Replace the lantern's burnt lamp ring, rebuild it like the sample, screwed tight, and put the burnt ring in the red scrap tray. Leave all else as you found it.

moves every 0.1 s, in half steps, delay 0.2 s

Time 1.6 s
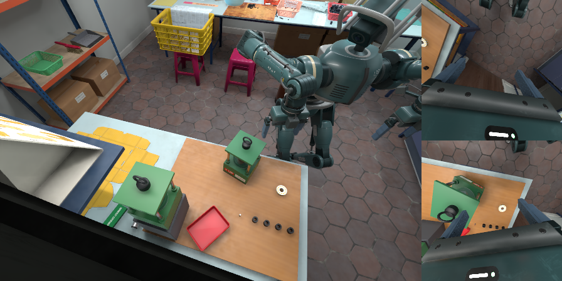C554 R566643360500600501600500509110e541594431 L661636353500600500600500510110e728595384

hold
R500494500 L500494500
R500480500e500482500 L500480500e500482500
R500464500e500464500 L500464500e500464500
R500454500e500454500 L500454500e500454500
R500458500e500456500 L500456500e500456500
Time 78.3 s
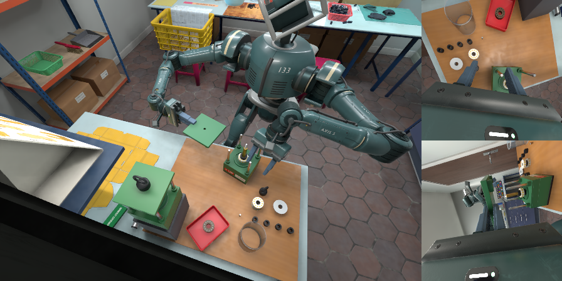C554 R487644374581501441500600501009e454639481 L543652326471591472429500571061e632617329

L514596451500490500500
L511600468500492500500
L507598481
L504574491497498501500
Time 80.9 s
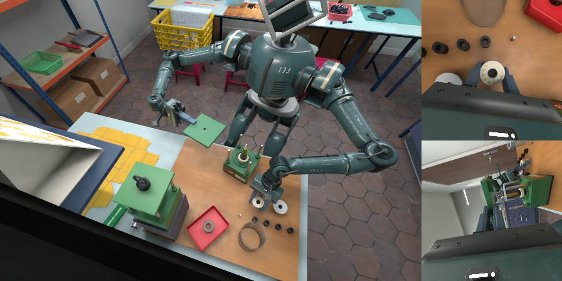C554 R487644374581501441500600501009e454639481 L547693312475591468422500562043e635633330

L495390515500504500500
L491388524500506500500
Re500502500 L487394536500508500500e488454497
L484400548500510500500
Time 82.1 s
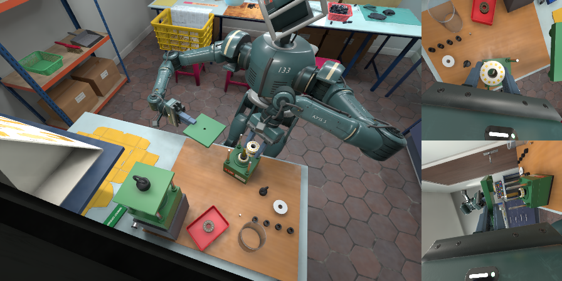C554 R487644374581501441500600501009e454640481 L537644349466591477443500582043e620611329

L496514518
L499518506502502501500
hold
hold
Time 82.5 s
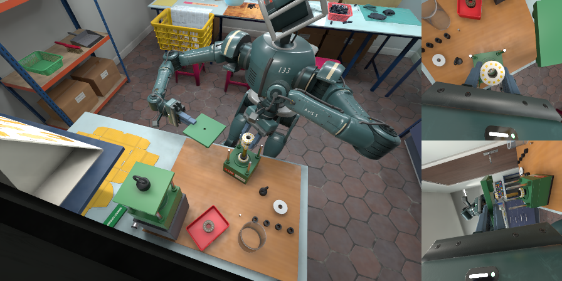C554 R487644374581501441500600501009e454640481 L535647355465591479447500585043e618611329

hold
L501516503
L501530503
L501536503
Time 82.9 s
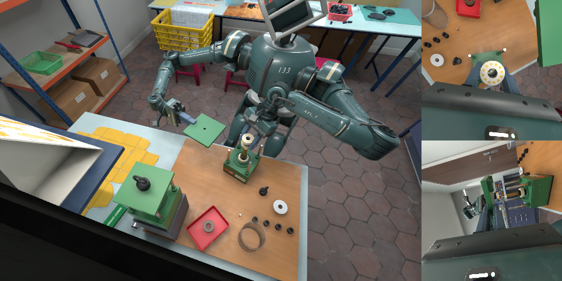C554 R487644374581501441500600501009e454640481 L535649355465591479447499585043e618612329

L500534500
L502528501
L502518501
L500510500
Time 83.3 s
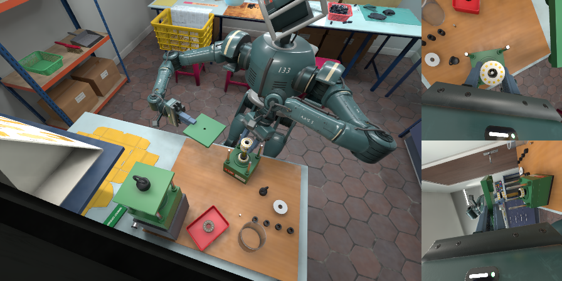C554 R487644374581501441500600501009e454640481 L535656355465591479447499585043e618616329

hold
hold
L500496500
L500492500
L499498502
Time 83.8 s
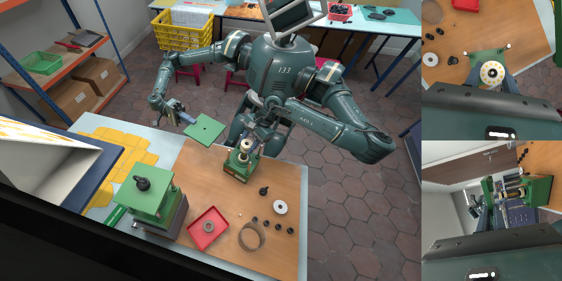C554 R487644374581501441500600501009e454640481 L535656356465591479447499585043e618616329

L499508502
hold
hold
L500500500
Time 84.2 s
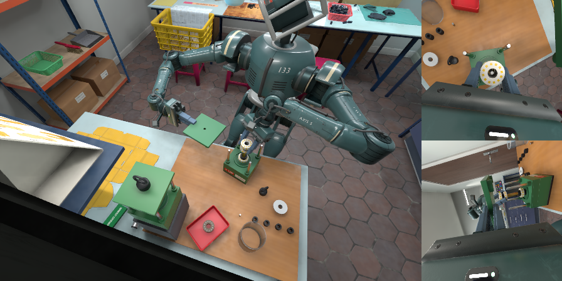C554 R487644374581501441500600501009e454640481 L535657356465591479447499585043e618617329

hold
L500502500
L502514501
L502530501
L500544500
L500550500
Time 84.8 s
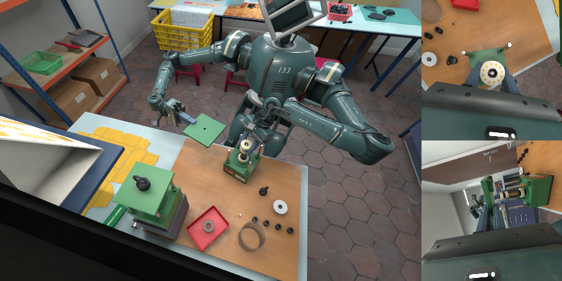C554 R487644374581501441500600501009e454640481 L535660356465591479447499585043e618618328

L500540500
L502528501
L502516501
L500508500498500499517
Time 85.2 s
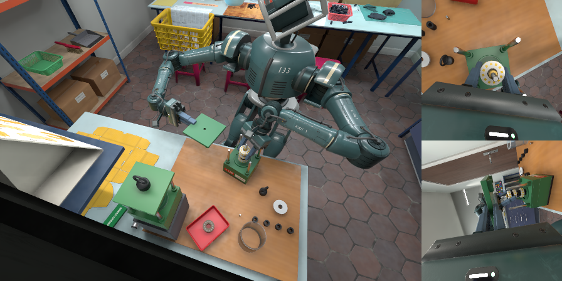C554 R487644374581501441500600501009e454640481 L535669356465591479447499585043e618623328

hold
L500498500500500500500
hold
hold
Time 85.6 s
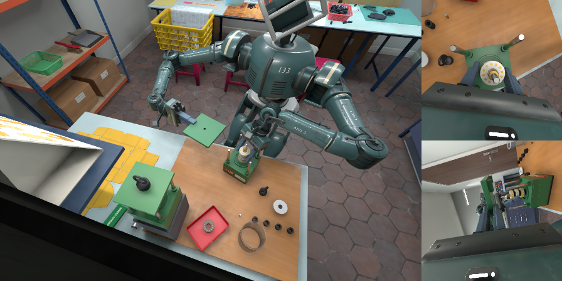C554 R487644374581501441500600501009e454640481 L535670356465591478447500585060e618623328

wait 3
L500478500
L500452500
L498424499
L499408497e497446505
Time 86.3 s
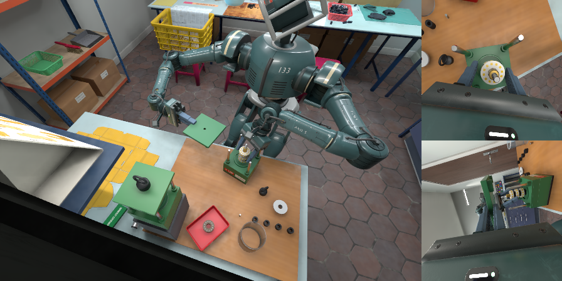C554 R487644374581501441500600501009e454640481 L535666356465591479447500585060e618621328

L506410492
L515424483
L527452466
L537480449500500500512
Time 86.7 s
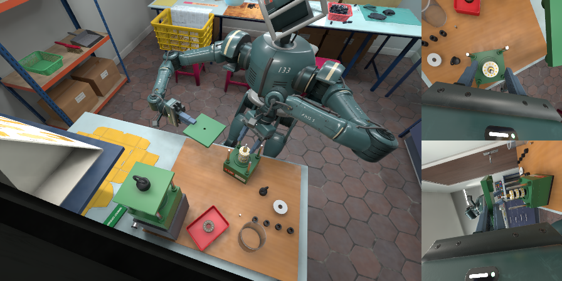C554 R487644374581501441500600501009e454640481 L536648355465591478447500585060e620611329

L549508435
L557530427
L559548426
L556556429
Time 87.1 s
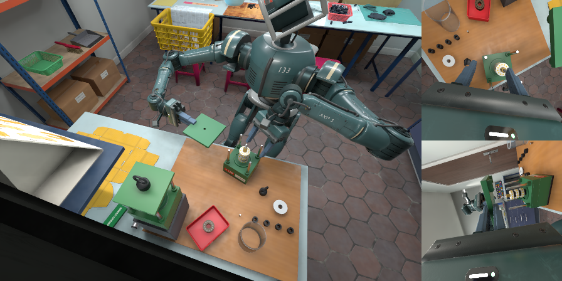C554 R487644374581501441500600501009e454640481 L545645343465591479447500585072e635615330

L552562434
L551568436
L549572439499500497500
L547576443
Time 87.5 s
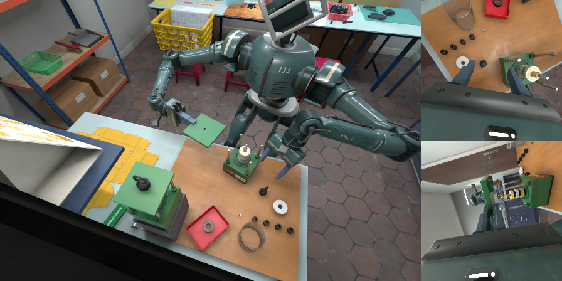C554 R487644374581501441500600501009e454639481 L556658328465591479447499585072e650623334

L543580447
L540584453
L533584458
L526582468e514510509
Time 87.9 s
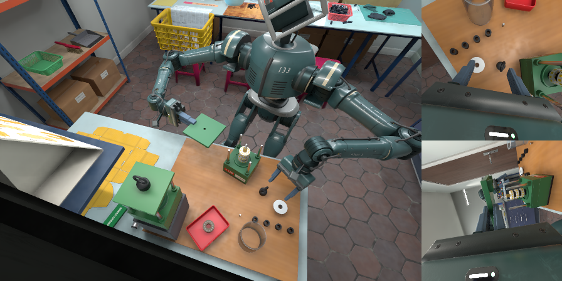C554 R487644374581501441500600501009e454639481 L565674316466591479447500585072e659628339

L515564483
L507542494
L503522499
hold
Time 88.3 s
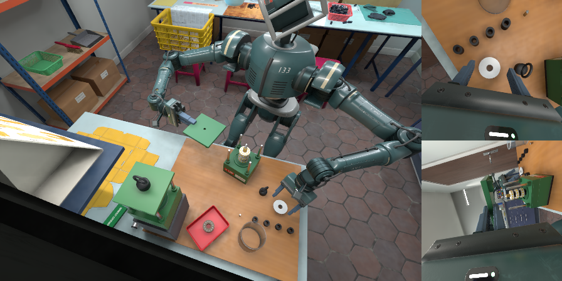C554 R487644374581501441500600501009e454640481 L570689310466591479447500585072e661629340

hold
hold
L497512501500502500500
L497524501
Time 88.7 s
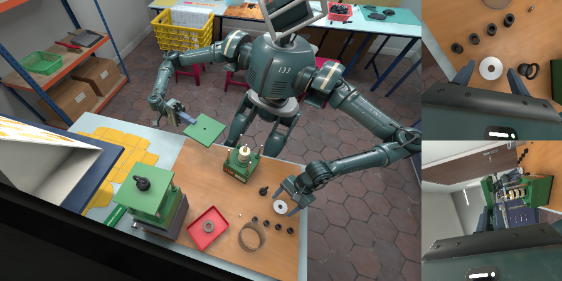C554 R487644374581501441500600501009e454640481 L570692310466591478447500585072e661630340

L499528502
L502522501500500500478
L502514501
hold
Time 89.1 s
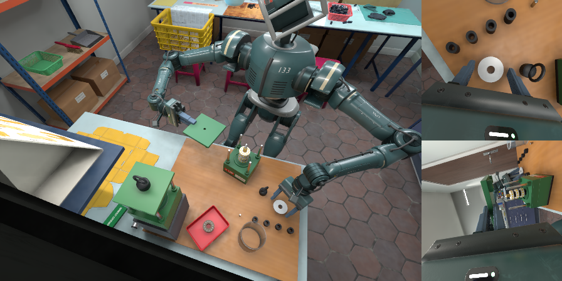C554 R487644374581501441500600501009e454640481 L570697310465591479448500585068e660632340

L500502500
hold
hold
L500500500500500500493
L500500500500500500504
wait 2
L500482500
L498458499
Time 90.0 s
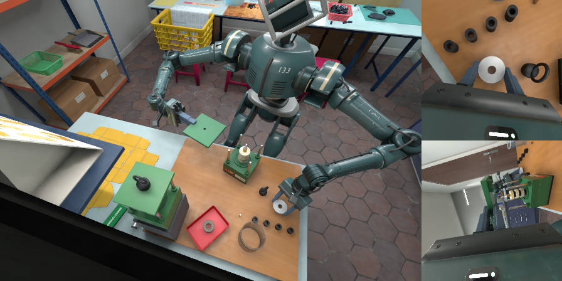C554 R487644374581501441500600501009e454640481 L570697310465591479448500585054e660632340

L494430504
L490410513
L482400525
L473402534500498500500
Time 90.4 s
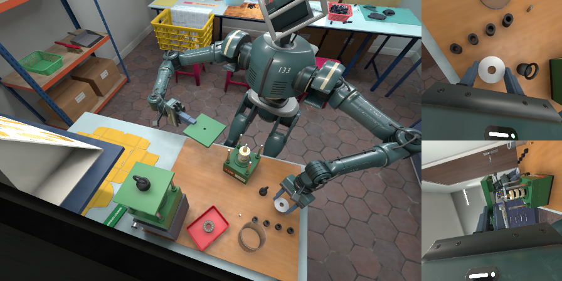C554 R487644374581501441500600501009e454640481 L569687311465591479448500585054e661629340

Re500500500 L463410545e471474482
L457416553
L453424562
L448432566
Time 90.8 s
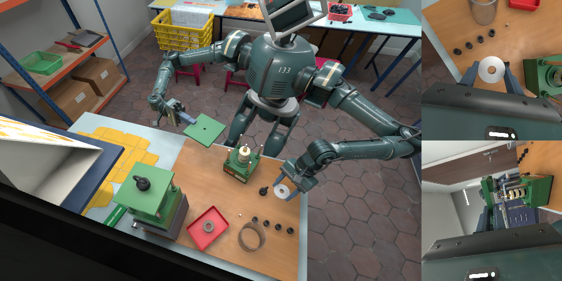C554 R487644374581501441500600501009e454639481 L563666319466591478447500585054e655624337

L444440571
L442446574
L441454578e416466480
L440462580501500503500e413462487
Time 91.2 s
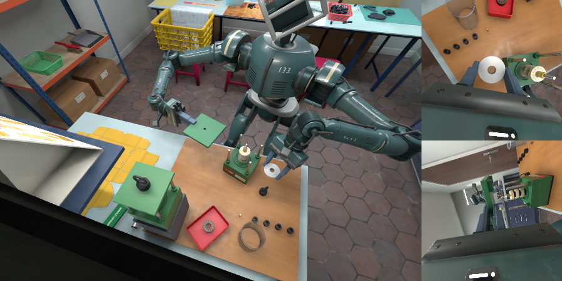C554 R487644374581501441500600501009e454639481 L554654332466591478447500585054e645620332

L441472578e413466492
L445482574e415472497
L462494553
L477506529
